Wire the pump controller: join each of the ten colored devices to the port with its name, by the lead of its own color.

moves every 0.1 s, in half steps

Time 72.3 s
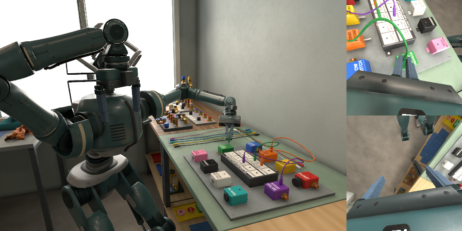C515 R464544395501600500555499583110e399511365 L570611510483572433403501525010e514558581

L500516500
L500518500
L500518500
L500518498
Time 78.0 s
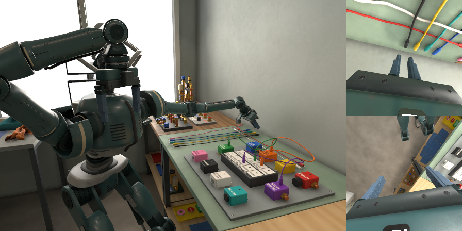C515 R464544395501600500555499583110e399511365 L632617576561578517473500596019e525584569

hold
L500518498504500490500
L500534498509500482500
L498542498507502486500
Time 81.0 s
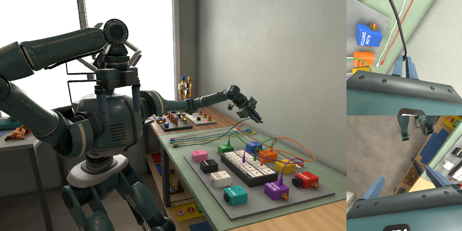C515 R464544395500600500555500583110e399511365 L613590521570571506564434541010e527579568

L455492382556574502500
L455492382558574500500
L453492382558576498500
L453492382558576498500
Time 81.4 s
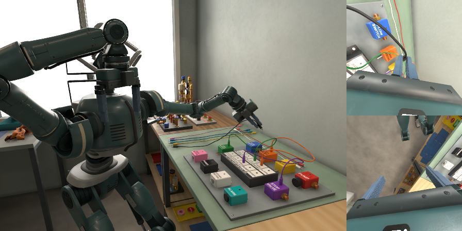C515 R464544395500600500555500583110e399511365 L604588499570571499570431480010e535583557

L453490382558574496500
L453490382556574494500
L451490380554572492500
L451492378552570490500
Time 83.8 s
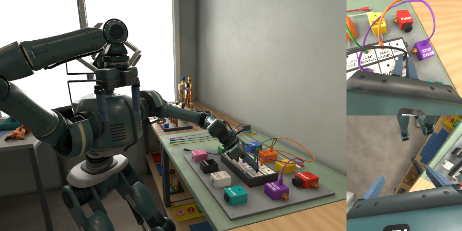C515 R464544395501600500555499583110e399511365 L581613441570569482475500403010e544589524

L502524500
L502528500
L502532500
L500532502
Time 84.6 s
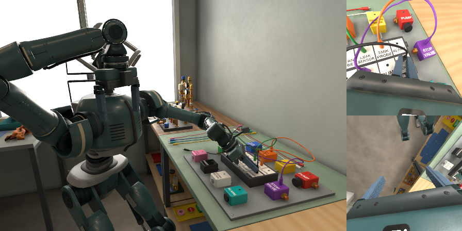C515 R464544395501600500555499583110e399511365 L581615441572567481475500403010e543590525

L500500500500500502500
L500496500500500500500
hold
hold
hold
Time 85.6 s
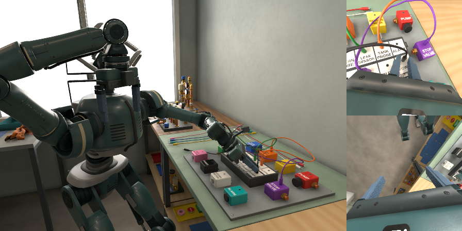C515 R464544395500600500555499583110e399511365 L581614441571567480475499403019e543589525

L488490501
L476474503
L468446507
L466420509
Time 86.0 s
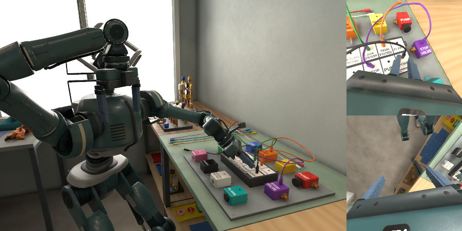C515 R464544395500600500555499583110e399511365 L577608442571567480475499403019e544587525

L471396513498500504500
L475384519496502506500
L468396545494502506500
L455418570496502506500e502444558
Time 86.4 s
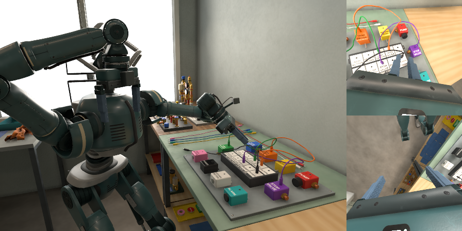C515 R464544395500600500555499583110e399511365 L570584447569569477474495404019e546578526

L446458596501502512500e490430596
L443494612505504520500e471440617
L441512622513504531500e461464616
L441518624520502539500e456480600
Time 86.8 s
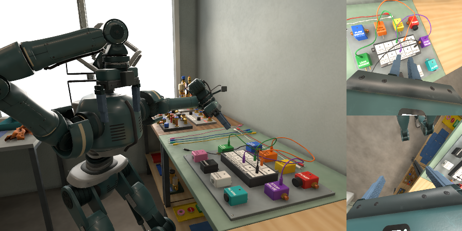C515 R464544395501600500555499583110e399512365 L557580471558578479472495404019e541566549

L435516623526502547500
L429516621526502551500
L421520617526500555500
L417526613528500559500
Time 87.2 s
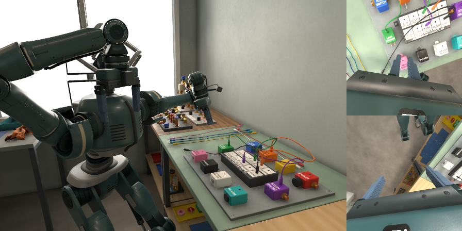C515 R464544395501600500555499583110e399512365 L544583494531595492471502404019e530564567

L417542605525500561500
L422560597521500563500
L433582579515500561500
L443598560510500554500
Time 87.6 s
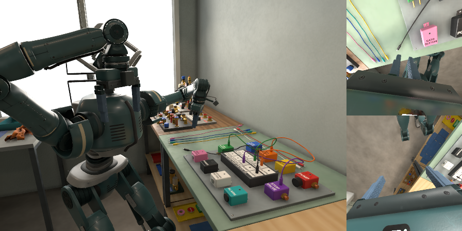C515 R464544395501600500555499583110e399512365 L526594516486599509469505405019e514562581

L456594542506500536500
L467576529503500518500
L479556517502500508500
L490538508
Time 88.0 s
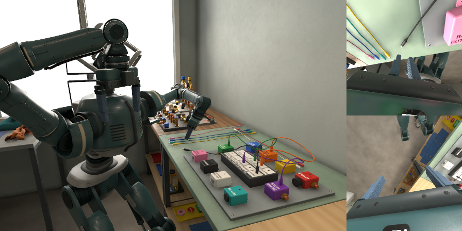C515 R464544395501600500555499583110e399512365 L517613525462591513468501405019e507559585

L496522502
L498512500
hold
hold
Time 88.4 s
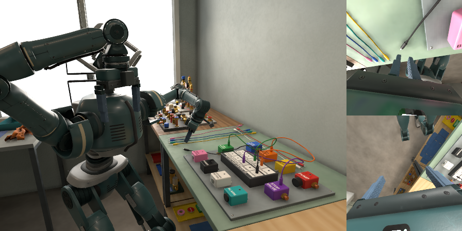C515 R464544395501600500555499583110e399512365 L516617525462591513468501405019e507558585

hold
L500512502504506508504
L500524506507512518500
L502536506511518526500
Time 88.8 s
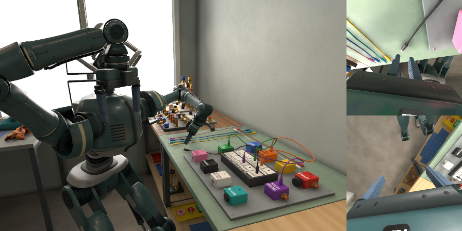C515 R464544395501600500555499583110e399512365 L516619526456588518464501407023e510560584

L500542504513522531500
L500540502509516522500
L500536502
L500526500
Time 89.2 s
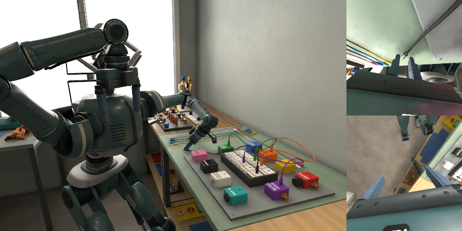C515 R464544395501600500555499583110e399512365 L516629527446579529454500411023e518567578

L500516500
L500510500
L500504500
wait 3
L500502500500500500477
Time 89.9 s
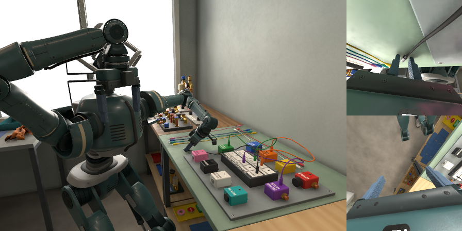C515 R464544395501600500555499583110e399512365 L516630527446579528454501411023e519568578

hold
hold
hold
hold
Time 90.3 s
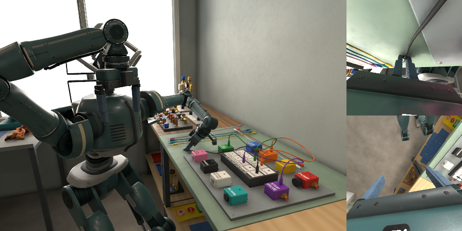C515 R464544395501600500555499583110e399512365 L516630527446579529454501411010e519568578

hold
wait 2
L500484496
L502462492502496498500
L505436486510476492500
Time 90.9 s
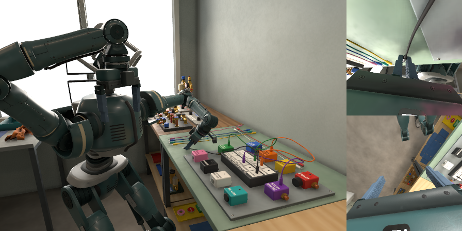C515 R465544395500600500555499583110e399512365 L517626526446579528455501411010e519567578

L505418480518454489500
L507412476531430485500
L507412472539410484500
L511420466543402486500
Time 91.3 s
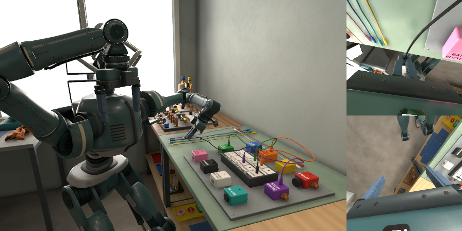C515 R464544395500600500555499583110e399512365 L518610521444581520495520402010e517565579

L516428461545398488500
L518440455546400494500
L522450449546400498500
L526462443546400502500e529504477
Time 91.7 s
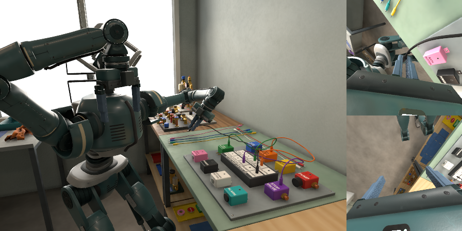C515 R464544395501600500555499583110e399512365 L521596512442582503563547438010e522566575

L527470439544398506500e527500477
L527478439544400512500e525502477
L529484439545400516500e525502477
L531488439545402520500
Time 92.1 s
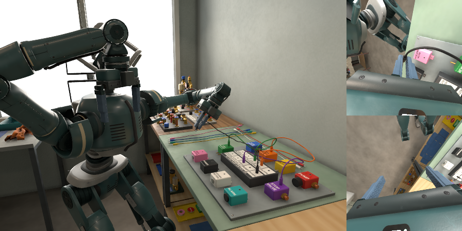C515 R464544395500600500555499583110e399511365 L528589497442580484576560526010e527566570

L531490439545402524500
L529490437545402528500
L529492437545404532500
L529498435544406538500
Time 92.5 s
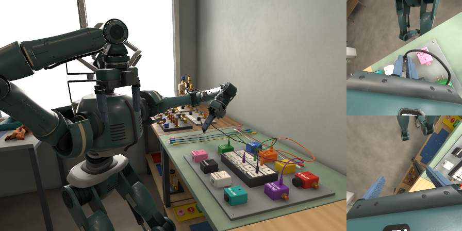C515 R464544395501600500555499583110e399511365 L534587485444577469530553579010e532567564

L529508433542406542500
L527532437540408544500
L522556447538414548500e502504498
L515570469530432541500e496506506
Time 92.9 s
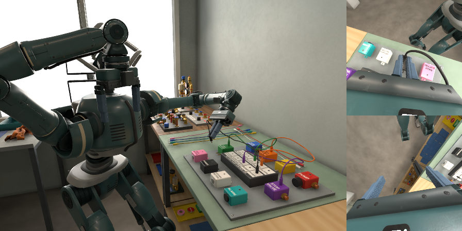C515 R464544395501600500555499583110e399511365 L541594470447570452447517583010e535568560

L509574488523452529500e489516514
L502564498511474514500e492516510
L500544500504492504500e496506506
L500526502e498506502
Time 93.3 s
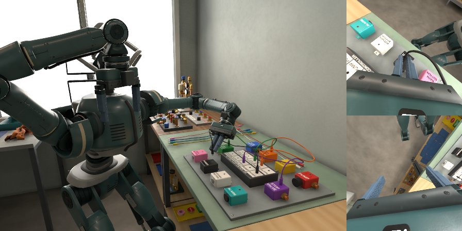C515 R464544395501600500555499583110e399511365 L542607468449568447428500570010e533570562

L500512502e498506502
Le500500500
hold
hold
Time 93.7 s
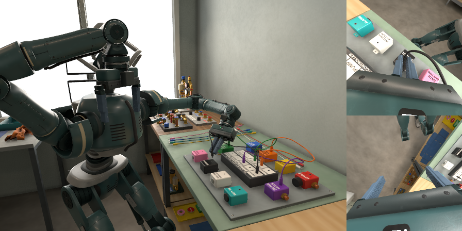C515 R464544395500600500555499583110e399511365 L542609468449568448429500570010e533571562

hold
L500508500
L500518500
L500520500
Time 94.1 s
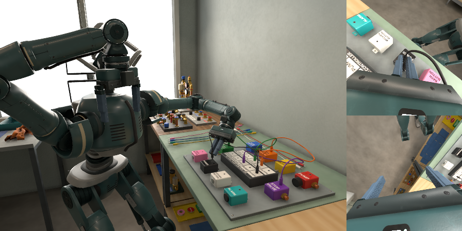C515 R464544395501600500555499583110e399511365 L542611468449568448429500570010e533571562

L500518500
L500516500
L500516498
L500516498
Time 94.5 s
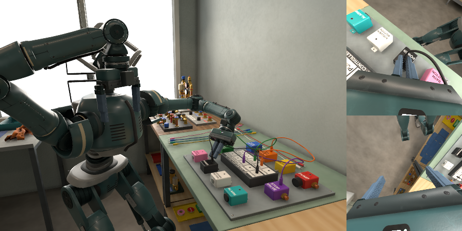C515 R464544395501600500555499583110e399511365 L542614468449568447429500570010e533572562

L500518500
L502522500500498498500
L502528500
L502528500
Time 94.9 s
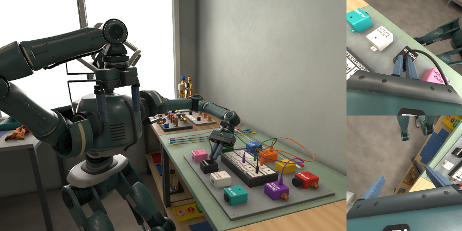C515 R464544395501600500555499583110e399511365 L542616468449567446428501570010e533573562

L502532500
L500534500504500498500
hold
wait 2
L500514498502500498500
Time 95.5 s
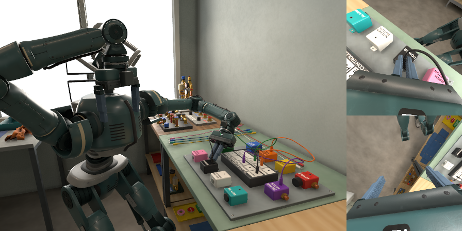C515 R464544395501600500555499583110e399511365 L542616468448566445429501570010e533573562

L500500500500500500500
L500498498
L500496498
hold
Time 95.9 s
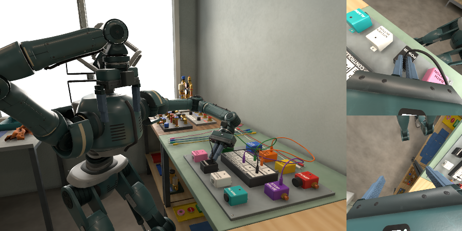C515 R464544395500600500555499583110e399511365 L542616468448566446429501570010e533574562

hold
L500500500500500500500
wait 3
L500500500500500500510
L500500500500500500509
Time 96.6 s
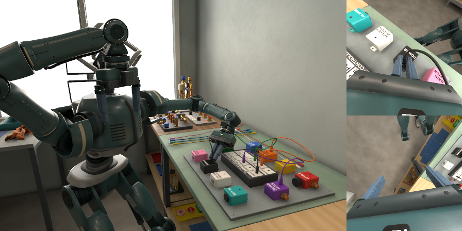C515 R464544395501600500555499583110e399511365 L542616468448566446429501570011e533573562

hold
hold
hold
L506490506498500500500
L515474513
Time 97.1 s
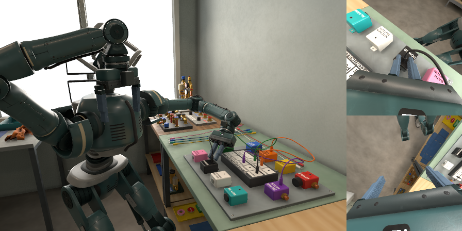C515 R464544395500600500555499583110e399511365 L542615469448566446429502570019e533573562

L521446519496504496500
L521422523492512490500
L513402523481532477500
L503388520469552465500
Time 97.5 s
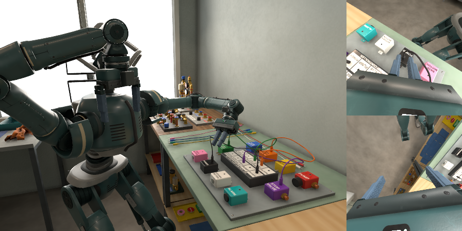C515 R464544395500600500555499583110e399511365 L546599473448566447438514578019e533570563

L487396527462564456500
L470412543458570452500
L457444560456572454500
L449474572456574456500
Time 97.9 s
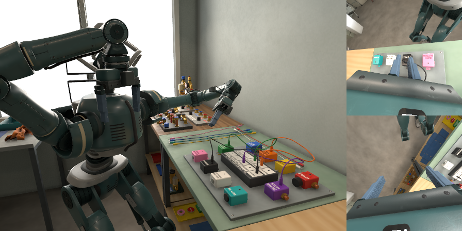C515 R464544395500600500555499583110e399511365 L541580482446570454494552585019e531566566

L445496576454578458500
L445510574454578458500
L445516572452578460500
L445518572452580462500
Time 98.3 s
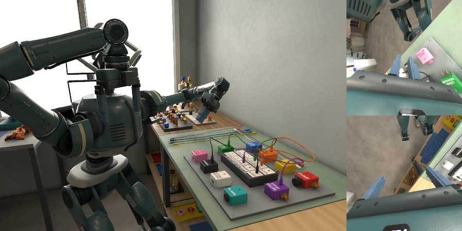C515 R464544395500600500555499583110e399511365 L528581499444573461556568547019e518563578

L449522574453582464500e434482547
L451526574453582468500e430488543
L451534576451582470500e424490539
L453540576451582470500e422496535
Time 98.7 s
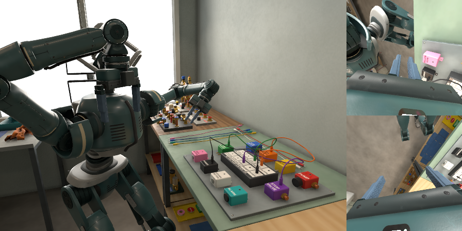C515 R464544395500600500555499583110e399512365 L517587515441575470581555479019e502559588

L455548578451582472500
L457556580451582474500
L458562582453578478500
L458568584455576480500
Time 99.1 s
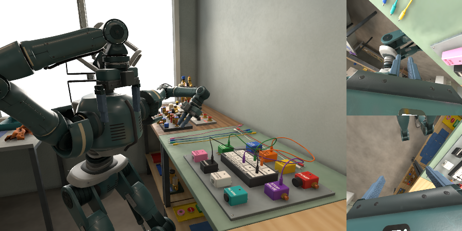C515 R464544395500600500555499583110e399511365 L508597531440577477562526426019e483560593

L465568571465560484500e428500509
L472566557476542491500e450480502
L482554535488524495500e476468499
L491540518e494468498
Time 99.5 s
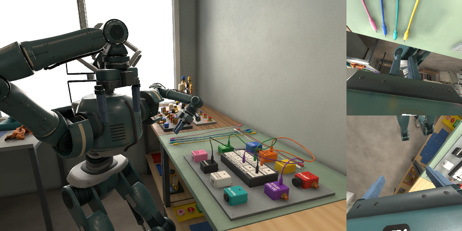C515 R464544395501600500555499583110e399511365 L500612545439578483529501404019e472557594

L498524506e504472496
L500514502e506478496
hold
hold
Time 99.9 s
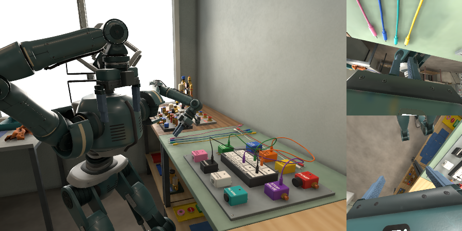C515 R464544395501600500555499583110e399512365 L500616547439578484527501404019e473552594

hold
L504512500498500502500
L506526502498500508500
L506540502495500512500
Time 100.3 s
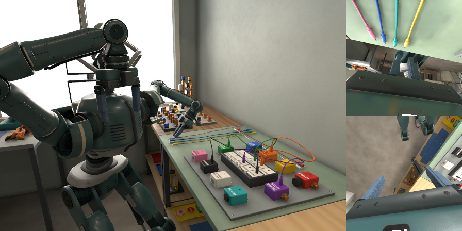C515 R464544395501600500555499583110e399512365 L500619547437576483527500404019e475553594

L504546502495500514500
L502542500
L500534500500500502500
L500522500
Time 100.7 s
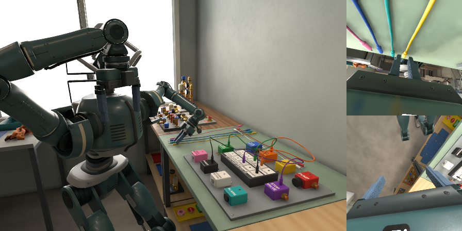C515 R464544395501600500555499583110e399512365 L501628547432571481526500404019e482554593

L500514500
L500508500
L500504500
hold
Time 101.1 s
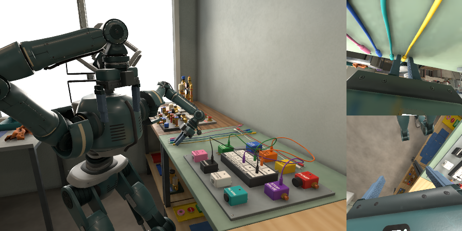C515 R464544395501600500555499583110e399512365 L501630547432571481526500404019e483555593

hold
L500502500500500500481
hold
hold
hold
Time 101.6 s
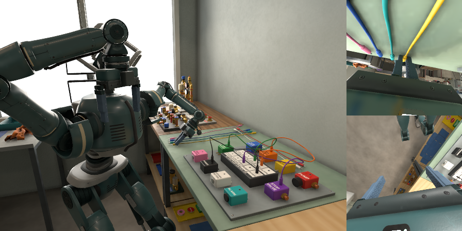C515 R464544395501600500555499583110e399512365 L501630547432571482526500404010e484555593

hold
hold
L508490490
L521472481498500498500
L533448471494502492500
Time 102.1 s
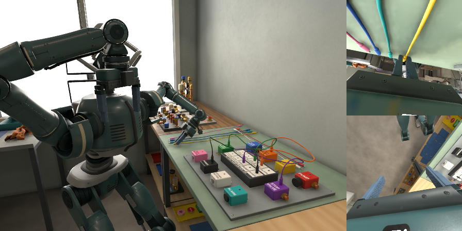C515 R464544395500600500555499583110e399512365 L503627545433572481526500404010e484555593

L546428460491502484500
L558412450485506471500e500520502
L566402443480510461500
L575404437478512453500
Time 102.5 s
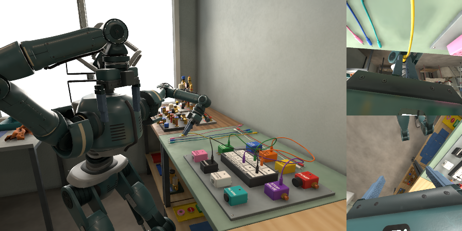C515 R464544395500600500555500583110e399511365 L516609535448582476520484403010e485558593

L579412431478514449500
L589426422478516443500
L600442416481518437500
L608460410485518433500
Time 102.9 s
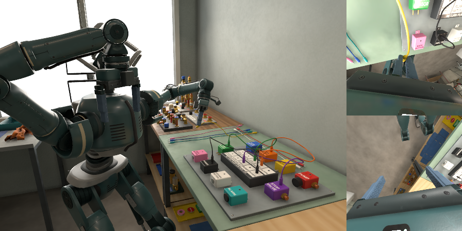C515 R464544395500600500555499583110e399511365 L535593518483593467497466406010e497562590

L612474407489518431500
L614482405495520432500
L614484407499518434500
L614484407503516436500
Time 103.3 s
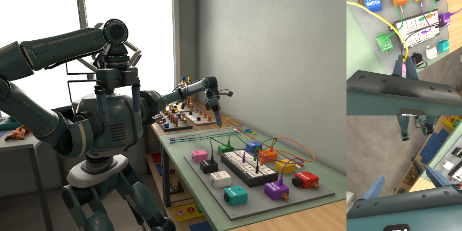C515 R464544395501600500555499583110e399511365 L560588498524590463467472410010e514562581

L612492409505514438500
L602522414506512444500
L585552426508510452500e550516452
L554572450508506464500e527514471
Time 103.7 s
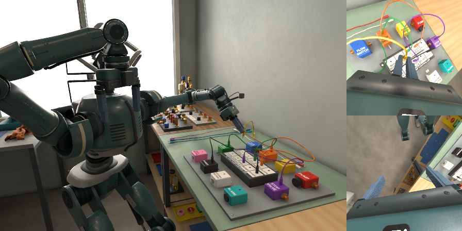C515 R464544395501600500555499583110e399511365 L579590482551578463452491413010e528565569

L525578475505504476500
L506566490503502488500
L500548496
L498528498
